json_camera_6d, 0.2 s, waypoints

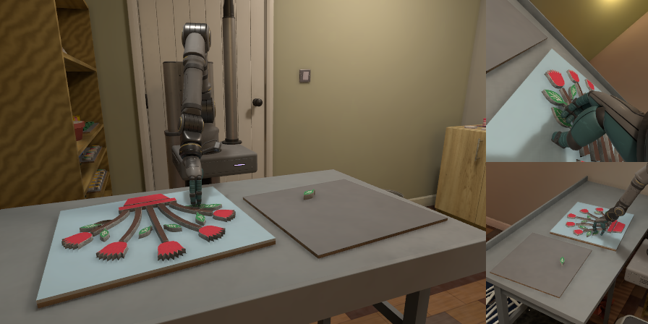R -125 100 832, 2 97 24, 11 23 -97, 27, tips 13 20 105, 18 59 105, 4 59 105. Base. Camera 329, -2 -97 -24
{"arm": {"position": [-0.125, 0.100, 0.832], "rotation": [0.994, -0.046, 0.097, 0.105, 0.234, -0.967], "gripper": 0.027, "thumb": [0.013, 0.020, 0.105], "index": [0.018, 0.059, 0.105], "middle": [0.004, 0.059, 0.105]}, "base": [0.000, 0.000, 0.000]}

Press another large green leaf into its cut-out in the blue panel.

{"arm": {"position": [-0.126, 0.083, 0.827], "rotation": [0.994, -0.044, 0.096, 0.104, 0.241, -0.965], "gripper": 0.027, "thumb": [0.013, 0.020, 0.105], "index": [0.018, 0.059, 0.106], "middle": [0.003, 0.059, 0.106]}, "base": [0.000, 0.000, 0.000]}
